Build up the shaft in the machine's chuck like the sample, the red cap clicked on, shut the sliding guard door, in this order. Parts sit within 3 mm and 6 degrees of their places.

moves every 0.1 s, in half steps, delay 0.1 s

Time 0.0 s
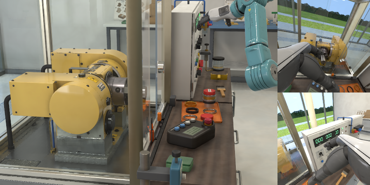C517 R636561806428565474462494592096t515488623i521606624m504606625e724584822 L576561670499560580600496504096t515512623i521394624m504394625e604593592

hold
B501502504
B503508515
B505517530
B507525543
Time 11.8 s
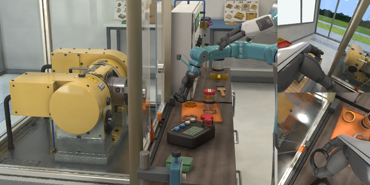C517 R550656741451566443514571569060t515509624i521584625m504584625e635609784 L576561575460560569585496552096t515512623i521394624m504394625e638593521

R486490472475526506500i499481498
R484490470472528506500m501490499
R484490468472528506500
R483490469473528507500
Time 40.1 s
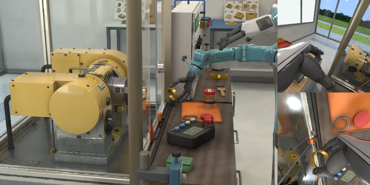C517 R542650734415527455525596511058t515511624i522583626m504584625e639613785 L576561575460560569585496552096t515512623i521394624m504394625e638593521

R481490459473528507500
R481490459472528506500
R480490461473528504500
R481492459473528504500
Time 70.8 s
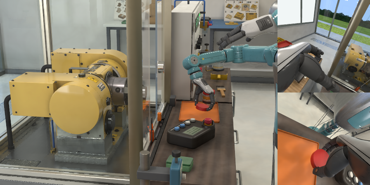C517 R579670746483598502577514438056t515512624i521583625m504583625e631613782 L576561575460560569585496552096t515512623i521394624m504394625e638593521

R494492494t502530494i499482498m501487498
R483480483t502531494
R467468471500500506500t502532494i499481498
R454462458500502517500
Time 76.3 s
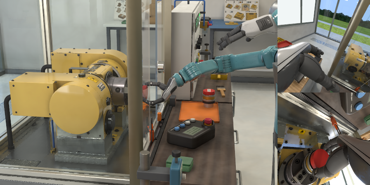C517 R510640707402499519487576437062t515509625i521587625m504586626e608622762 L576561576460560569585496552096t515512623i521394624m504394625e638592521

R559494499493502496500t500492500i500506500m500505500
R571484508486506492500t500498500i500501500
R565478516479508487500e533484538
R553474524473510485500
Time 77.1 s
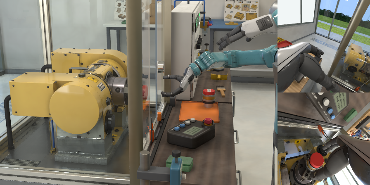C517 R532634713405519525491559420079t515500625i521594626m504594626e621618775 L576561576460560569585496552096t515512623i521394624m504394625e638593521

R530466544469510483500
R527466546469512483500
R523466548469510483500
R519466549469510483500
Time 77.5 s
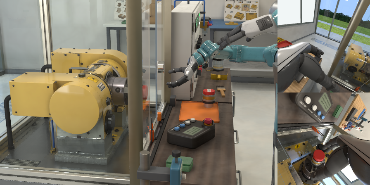C517 R538627722410536526490540409079t515500625i521594626m504594626e630613781 L576561576460560569585496552096t515512623i521394624m504394625e638593521

R515466551469510483500
R512468554470510482500
R505472555470510482500
R496476555470510485500
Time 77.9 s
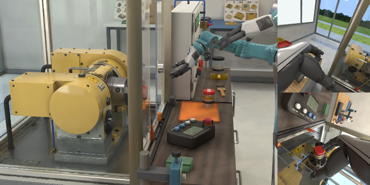C517 R542621733418552522487520403079t515500625i521594626m504594626e638608785 L576561575460560569585496552096t515512623i521394624m504394625e638593521

R479484550473510485500
R466496543477508486500e483498495
R459506527486504492500
R459512516
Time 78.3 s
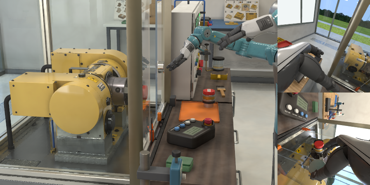C517 R539618743426565515482502402079t515500625i521594626m504594626e639607785 L576561576460560569585496552096t515512623i521394624m504394625e638593521

R465512507500502500500
R473510504
hold
R496502501
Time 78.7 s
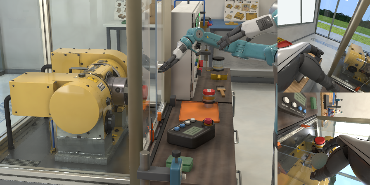C517 R532620745427566514481500402079t515500625i521594626m504594626e633609783 L576561575460560569585496552096t515512623i521394624m504394625e638593521

hold
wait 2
Rt500504500i500495500m500495500
Rt500510500i500490500m500489500
Rt500510500i500489500m500489500
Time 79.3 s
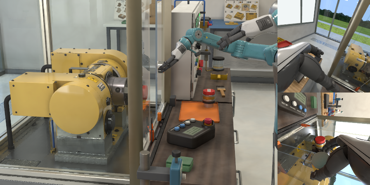C517 R531621745426566515480500402077t515501625i521593626m504593626e633609783 L576561576460560569585496552096t515512623i521394624m504394625e638593521

Rt500510500i500489500m500488500
Rt500509500i500489500
Rt500497500i500495500m500494500
Rt500499500i500499500m500499500
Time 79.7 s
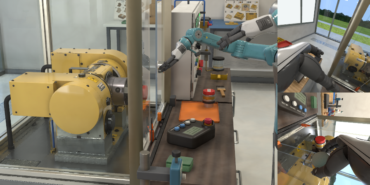C517 R531621745426566515480500402054t515510625i521579626m504580626e633609783 L576561576460560569585496552096t515512623i521394624m504394625e638593521

Rt501516498i499491498m500494498
Rt502534494i499481496m500490497
Rt503544488i499474493m500486496
Ri499474493m500486496
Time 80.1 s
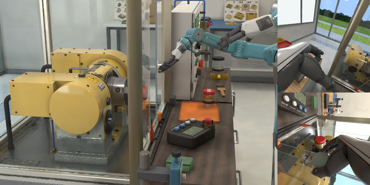C517 R531621745426566515480500402052t515511625i521577625m504578625e633609783 L576561576460560569585496552096t515512623i521394624m504394625e638593521

Rt503544487i499471492m500482495
R498498490t503542487i499472492
R496498473t503539489i499474493m501484496
R491498449t502536492i499478495m501486497
R487498425t502532493i499482496m501489497
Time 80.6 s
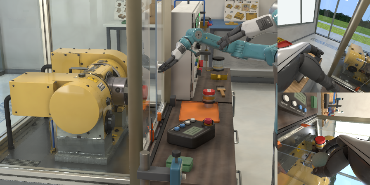C517 R531621744427566515480501402050t515511624i521576625m504577625e632609783 L576561576460560569585496552096t515512623i521394624m504394625e638593521

R484498408t501529495i499485497m500491498
R482498398t501526496i499488498m500493498
R481498394t501524497i499489498
R481498394t501523497m500494499
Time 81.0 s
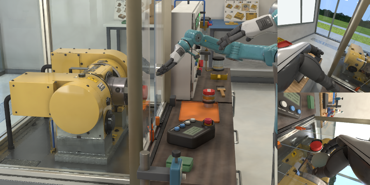C517 R527621727427566515480501402051t515509624i521575625m504576625e623610778 L576561576460560569585496552096t515512623i521394624m504394625e638593521

R482498398t501528496i500487498m500493499e444496457
R482498404t502534494i500484497m501491498
R485498418t502538491i499481495m501489497
R488498435
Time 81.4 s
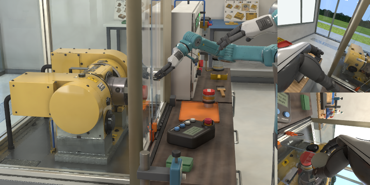C517 R523621708427566515480501402051t515509624i522575625m504576625e612610769 L576561576460560569585496552096t515512623i521394624m504394625e637593521

R492498453t502536492
R495498465t502535493i499482496m500490497
R497498472t502534493
R497498477t501532494i500484497m500491498
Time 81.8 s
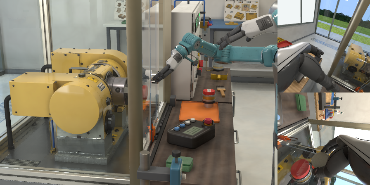C517 R522621697427566515480501402051t515510624i521575625m504576625e606610763 L576561576460560569585496552096t515512623i521394624m504394625e637593521

R497498483t501530495i500485497
Rt501529495i500486497m500492498
Rt501528495
Ri499487497
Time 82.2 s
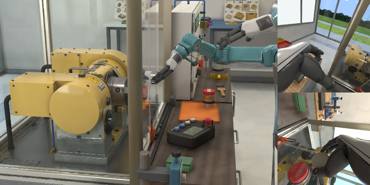C517 R521621695427566515480500402051t515509624i522575625m504576625e605610761 L576561576460560569585496552096t515512623i521394624m504394625e637593521

hold
Rt501522497i499490498m500494498
R501498496t500508500i500497500m500498500
R501498499t500499500i500501500m500501500
Rt500499500i500502500m500502500
Rt500499500i500502500m500502500
Rt500499500i500502500m500503500
R503498500t500497500i500507500m500507500
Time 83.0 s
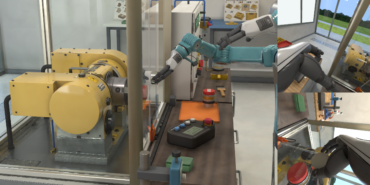C517 R521621695426566515480500402056t515506624i522577625m504578625e605610761 L576561575460560569585496552096t515512623i521394624m504394625e638593521

R517494497t500492500i500513500m500512500
R537488494t500488500i500517500m500516500
R562484488t500493500
R582484485t500498500e521488524
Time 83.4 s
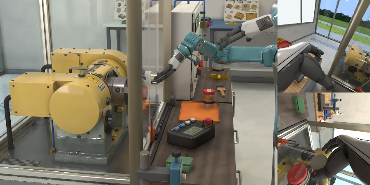C517 R525619694426566515481500402076t515499624i522589626m504589625e606610762 L576561575460560569585496552096t515512623i521394624m504394625e637593521

R589488484t500502500e523488525
R586492484e519492521
R566496487e513496515
R544498493
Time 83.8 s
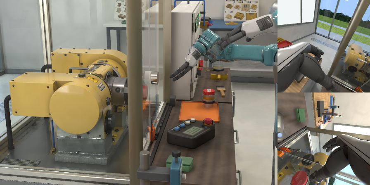C517 R543616691426566515480500402084t515497624i522596625m504596625e610608767 L576561575460560569585496552096t515512623i521394624m504394625e638593521

R521500496
hold
R500502500
hold
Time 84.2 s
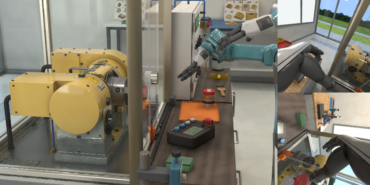C517 R549616689426566515480500402084t515497624i522596625m504596625e611608768 L576561575460560569585496552096t515512623i521394624m504394625e638593521

hold
hold
hold
hold
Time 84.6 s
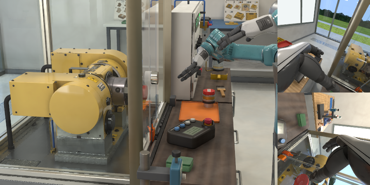C517 R549616690426566515480500402084t515497624i522596625m504596625e611608769 L576561575460560569585496552096t515512623i521394624m504394625e638593521

hold
hold
hold
hold
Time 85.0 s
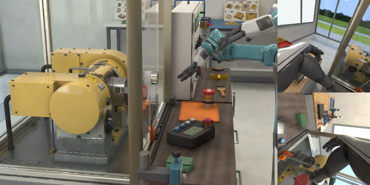C517 R549616690426566515480500402084t515497624i522596625m504596625e611608769 L576561575460560569585496552096t515512623i521394624m504394625e638593521

done
